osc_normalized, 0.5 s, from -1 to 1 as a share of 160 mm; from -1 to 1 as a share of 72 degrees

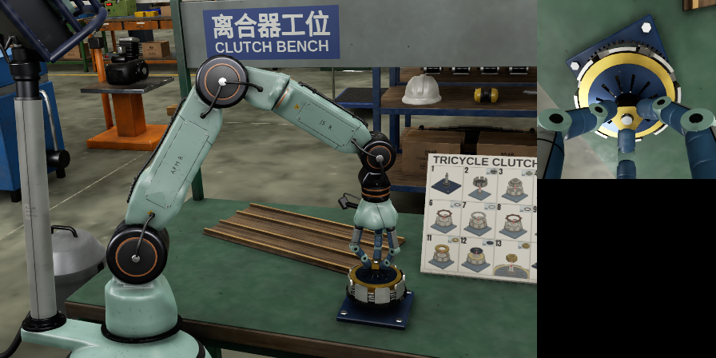R 218 -431 122, 0 0 -100, 56 -83 0, 22, tips 0 -19 146, 17 9 146, -16 9 146. Base. Camera -990 -679 772, 87 35 -34, 35 -93 -7

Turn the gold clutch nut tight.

[0.002, -0.002, 0.002, 0.003, 0.002, -0.809, 0.90, 0.000, 0.000, 0.000, 0.000, 0.000, 0.000, 0.000, 0.000, 0.000, 0.000, 0.000, 0.000]
